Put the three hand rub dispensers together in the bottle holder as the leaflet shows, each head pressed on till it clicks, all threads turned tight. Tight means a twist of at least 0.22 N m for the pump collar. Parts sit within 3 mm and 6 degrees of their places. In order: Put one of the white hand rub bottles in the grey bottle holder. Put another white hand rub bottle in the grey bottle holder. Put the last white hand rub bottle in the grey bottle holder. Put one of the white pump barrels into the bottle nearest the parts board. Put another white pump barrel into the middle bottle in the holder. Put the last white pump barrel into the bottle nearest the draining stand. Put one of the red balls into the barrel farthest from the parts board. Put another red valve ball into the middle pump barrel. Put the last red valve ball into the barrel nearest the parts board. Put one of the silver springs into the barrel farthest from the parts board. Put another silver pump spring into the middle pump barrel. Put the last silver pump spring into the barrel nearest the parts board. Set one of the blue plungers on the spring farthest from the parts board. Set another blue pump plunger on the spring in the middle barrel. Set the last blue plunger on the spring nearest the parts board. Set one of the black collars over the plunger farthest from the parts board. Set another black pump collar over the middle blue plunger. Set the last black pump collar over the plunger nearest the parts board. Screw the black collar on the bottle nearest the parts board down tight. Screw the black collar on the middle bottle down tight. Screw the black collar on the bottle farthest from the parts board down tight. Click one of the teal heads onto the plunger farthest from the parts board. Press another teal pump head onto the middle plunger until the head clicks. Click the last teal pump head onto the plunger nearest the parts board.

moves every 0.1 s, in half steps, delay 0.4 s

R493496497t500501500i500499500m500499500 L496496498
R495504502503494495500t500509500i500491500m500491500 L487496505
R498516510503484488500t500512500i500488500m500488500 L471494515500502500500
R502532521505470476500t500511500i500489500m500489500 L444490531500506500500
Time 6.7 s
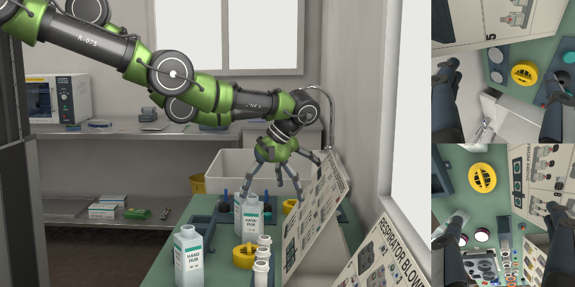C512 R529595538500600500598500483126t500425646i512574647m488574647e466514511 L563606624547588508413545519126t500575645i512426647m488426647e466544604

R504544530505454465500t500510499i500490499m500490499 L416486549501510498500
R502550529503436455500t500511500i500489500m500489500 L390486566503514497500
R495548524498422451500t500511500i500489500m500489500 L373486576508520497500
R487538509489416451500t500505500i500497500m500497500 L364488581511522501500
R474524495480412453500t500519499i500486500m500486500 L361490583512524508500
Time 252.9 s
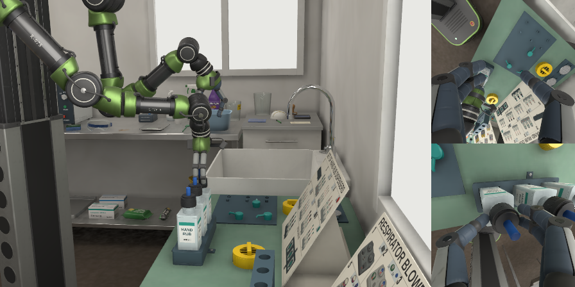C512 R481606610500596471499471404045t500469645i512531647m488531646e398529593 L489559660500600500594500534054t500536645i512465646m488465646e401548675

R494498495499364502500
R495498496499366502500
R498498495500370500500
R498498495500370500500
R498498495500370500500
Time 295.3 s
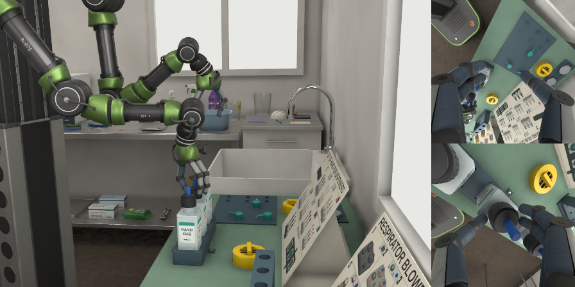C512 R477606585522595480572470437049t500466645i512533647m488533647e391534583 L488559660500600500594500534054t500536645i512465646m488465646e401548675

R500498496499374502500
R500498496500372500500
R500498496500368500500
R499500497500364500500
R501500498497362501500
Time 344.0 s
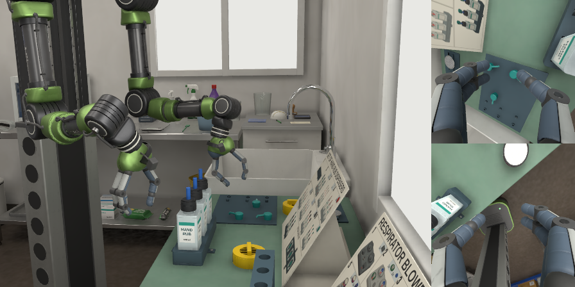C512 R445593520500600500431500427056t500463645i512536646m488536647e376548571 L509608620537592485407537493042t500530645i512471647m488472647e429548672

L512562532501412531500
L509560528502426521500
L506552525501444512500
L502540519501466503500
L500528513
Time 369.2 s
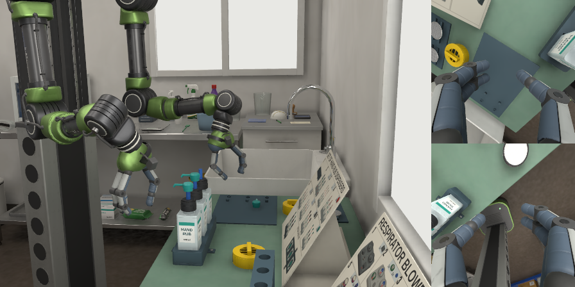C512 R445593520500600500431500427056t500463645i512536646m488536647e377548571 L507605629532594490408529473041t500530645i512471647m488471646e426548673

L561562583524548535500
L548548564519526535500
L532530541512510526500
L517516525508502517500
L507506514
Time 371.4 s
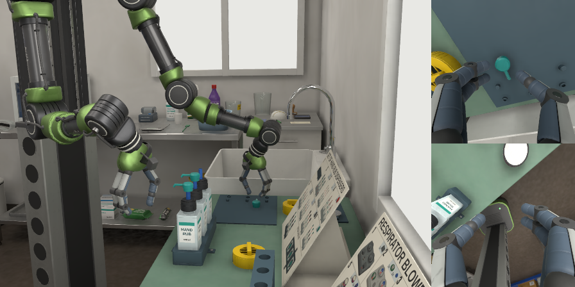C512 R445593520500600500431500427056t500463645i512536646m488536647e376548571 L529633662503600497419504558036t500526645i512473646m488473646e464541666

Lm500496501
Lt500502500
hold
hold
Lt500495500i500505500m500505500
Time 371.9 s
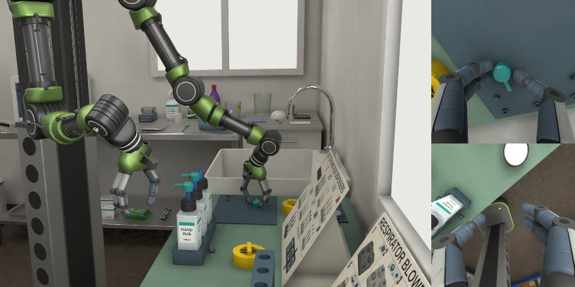C512 R445593520500600500431500427056t500463645i512536646m488536647e376548572 L529642662503600497419504558033t500526645i512475646m488475646e470538665

hold
Lm500505500
Lt500495500i500505500m500505500
Lt500495500i500505500m500505500
Lt500495500m500505500
Lt500494498i500504499m500505499
Lt500481491i500514494m500515494
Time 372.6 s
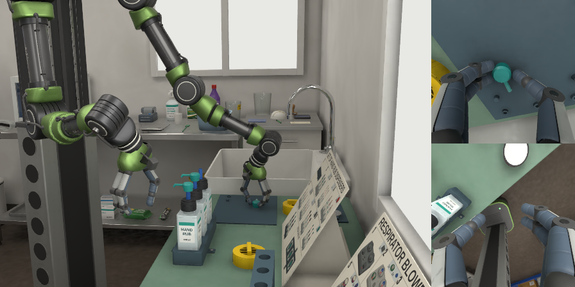C512 R445593520500600500431500427056t500463645i512536646m488536647e376548572 L530642662503600497419504558029t500524645i512478646m488478647e471538665

Lt500469483i500524489m500524489
Lt500467481i500528487m500528487
L500490500m500528487
L498472499t500469483i500529487
L494450495499496493500
L482432487496488485500
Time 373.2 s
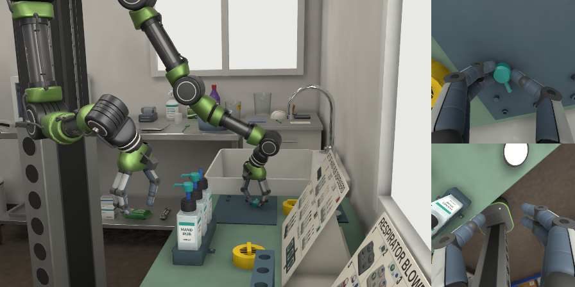C512 R445593520500600500431500427056t500463645i512536646m488536647e376548572 L529642662503600497419504558020t500518644i512481646m488481647e471538665

L464418473491474472500
L445410457484458462500
L429404443479442460500
L423402434474424466500
L421404428471412478500
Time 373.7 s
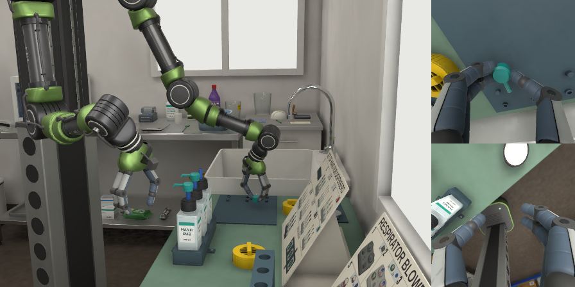C512 R445593520500600500431500427056t500463645i512536646m488536647e376548572 L529637661505600497418506557019t500517644i512481646m488481646e462542666

L421408427468406494500
L422414425464406506500
L421416422464406516500
L416416420467408524500
L410414413473414534500
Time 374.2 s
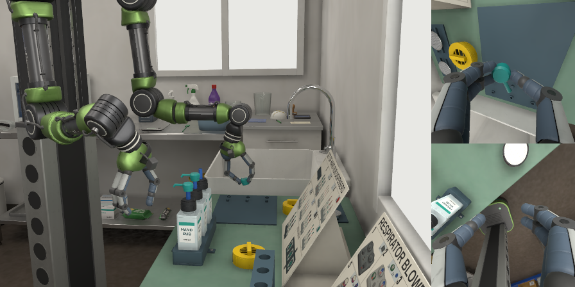C512 R445593520500600500431500427056t500463645i512536646m488536647e376548571 L516615649535594493407535512019t500517644i512481646m488481646e430548672

L406418408483424541500
L405428406495440544500
L410444408506456540500t500470484i500529486m500529486
L424464421508472530500
L440484439509484519500
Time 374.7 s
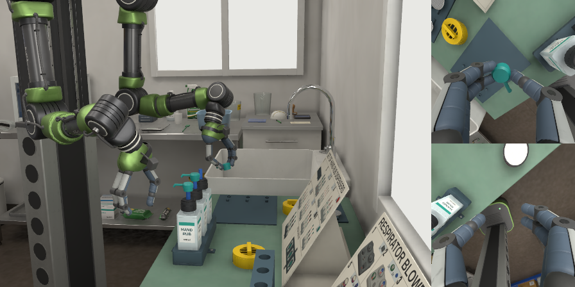C512 R445593520500600500432500427056t500463645i512536646m488536647e377548571 L501598634531595495418524448019t500517644i512481646m488481646e417548676

L458498461
L474506479502498505500
L486504492
hold
hold
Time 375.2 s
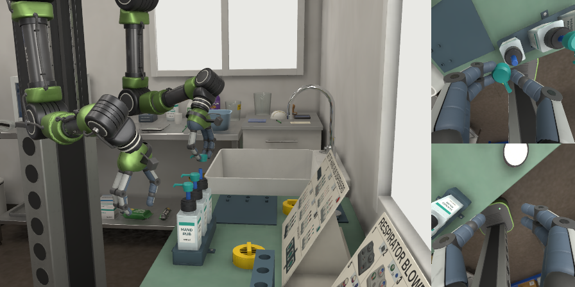C512 R445593520500600500431500427056t500463645i512536646m488536647e377548571 L482586615506600502439505421019t500518644i512481646m488482646e421548677

hold
L503504497501500498500
L507508494502500496500
L510512493504502495500
L510512493504502495500
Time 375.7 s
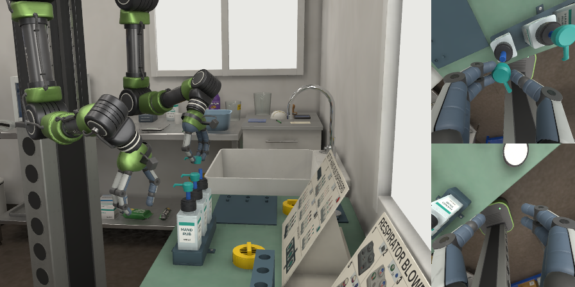C512 R445593520500600500431500427056t500463645i512536646m488536647e376548571 L478587611503600504440505420019t500517644i512481646m488482646e422548677

L509510495504502495500
L506510496
L503510499
L499510502
L497508501
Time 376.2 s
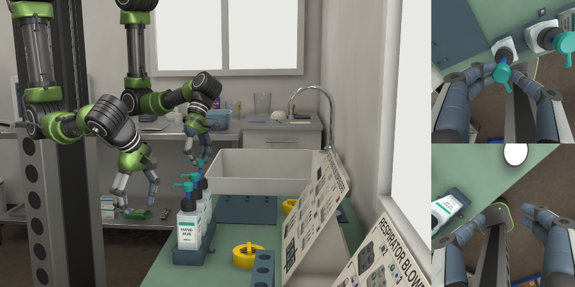C512 R445593520500600500431500427056t500463645i512536646m488536647e377548571 L480589610505600506440508420019t500517644i512481646m488482646e423548676

L497508501
L499510502
L498512504t500471485i500530485
L498514504
L497516503
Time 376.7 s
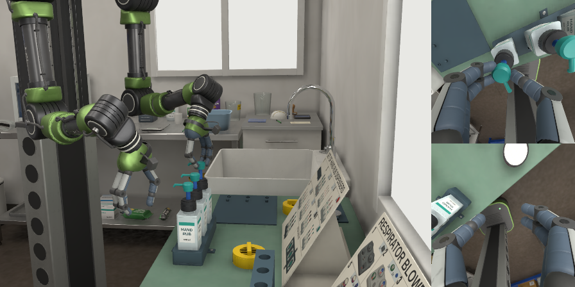C512 R445593520500600500431500427056t500463645i512536646m488536647e376548571 L480591609506600507440509421019t500517644i512481646m488482646e424548676

L497520503
L497522505
L497524505t500469482i500527488m500527488
L497528505
L497528505
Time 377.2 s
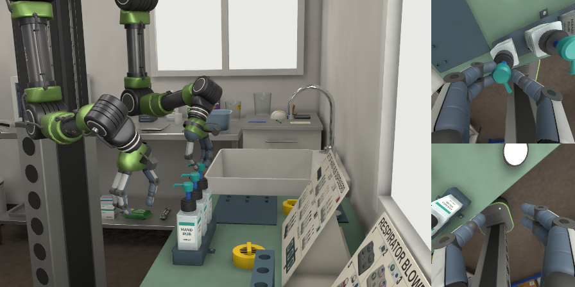C512 R445593520500600500431500427056t500463645i512536646m488536647e377548571 L480592609506600507440509421019t500518644i512482646m488482646e424548676

L495528506
L495532506
L497534507
L497536507
hold
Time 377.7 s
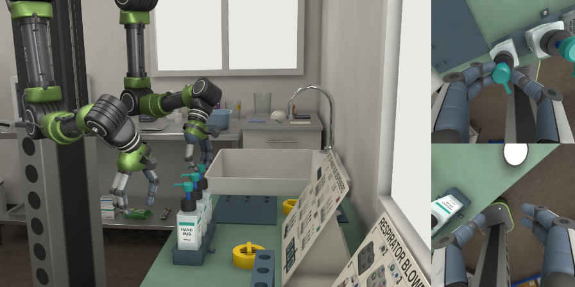C512 R445593520500600500431500427056t500463645i512536646m488536647e377548571 L480594609507600507440509421019t500517643i512481646m488481646e423548676

L496536509
hold
L498526508t500472485
L499514506
L500506504
L501498503
hold
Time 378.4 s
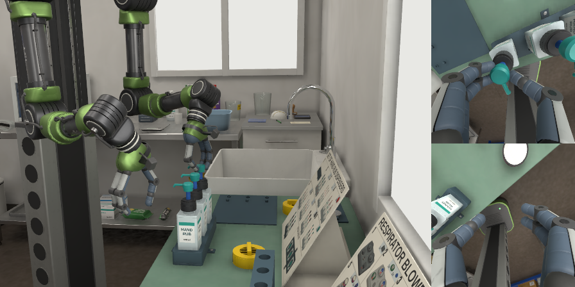C512 R444593520500600500431500427056t500463645i512536646m488536647e377548571 L480594609508599507440510421018t500515641i512479645m488480646e423548676

hold
L497500503
L497500503
hold
Lt500477490i500522492m500522492
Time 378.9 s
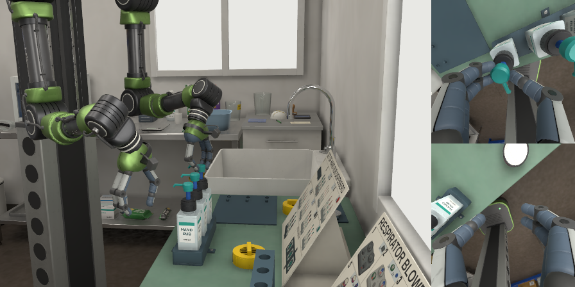C512 R445593519500600500432500427056t500463645i512536646m488536647e377548571 L480594609507600507440510421019t500516642i512480646m488480646e423549676

L499498502t500492497i500508498m500508498
Lt500501500i500499500m500499500
L499498502t500502500i500498500m500498500
L499496502t500503500i500497500m500497500
L499480502t500503500i500496500m500496500
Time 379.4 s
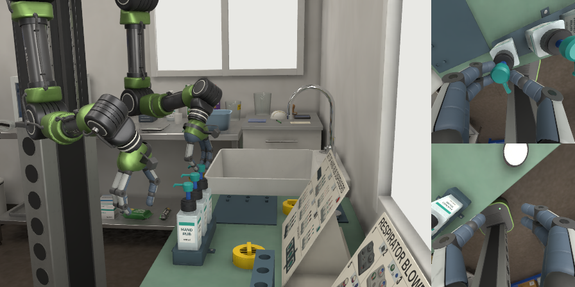C512 R445593520500600500431500427056t500463645i512536646m488536647e377548571 L480593609506600507440509421019t500516642i512480646m488480646e423548676

L499460502t500515502i500487500m500486500
L495430506t500518502i500485500m500484499
L490410513i500488500m500487500
L481408522t500509501m500494500
L473424530m500498500
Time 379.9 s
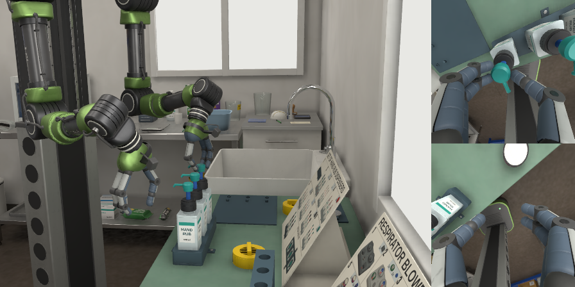C512 R445593520500600500431500427056t500463645i512536646m488536647e377548571 L480592609506600507440509421026t500520643i512476646m488477647e423548676

L473456530
L480484524
hold
hold
hold
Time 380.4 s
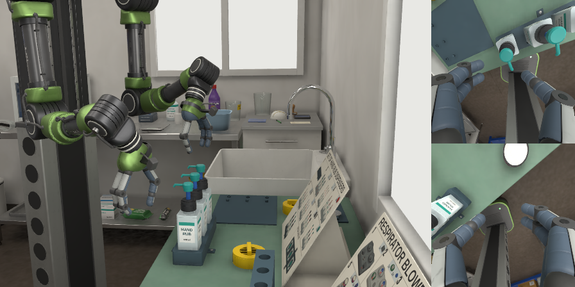C512 R445593520500600500431500427056t500463645i512536646m488536647e376548571 L478576612506600507440509421059t500538645i512462647m488462647e424548676

hold
hold
hold
hold
hold
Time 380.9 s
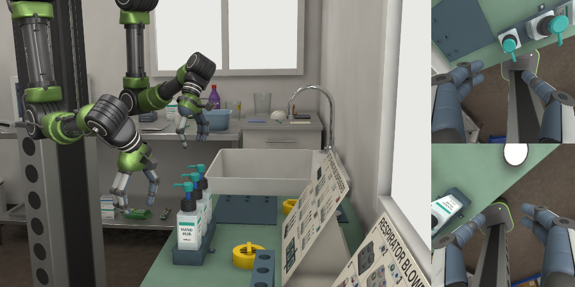C512 R445593520500600500431500427056t500463645i512536646m488536647e377548571 L476574615506600507440509421059t500539645i512462646m488462647e422548677

hold
hold
hold
hold
hold
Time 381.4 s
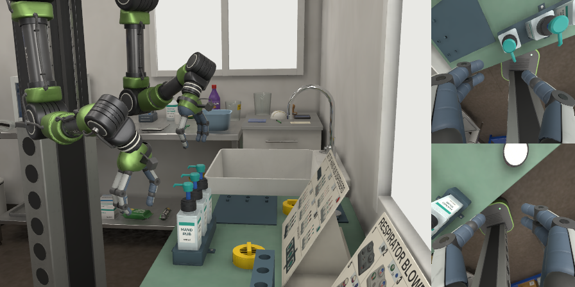C512 R445593520500600500431500427056t500463645i512536646m488536647e377548571 L475574615506600507440509421059t500539645i512462646m488462647e422548677

hold
hold
hold
hold
hold
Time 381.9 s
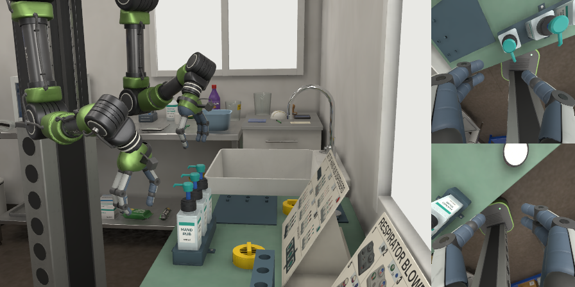C512 R445593520500600500431500427056t500463645i512536646m488536647e377548571 L476574615506600507440509421059t500539645i512462646m488462647e422548677

done
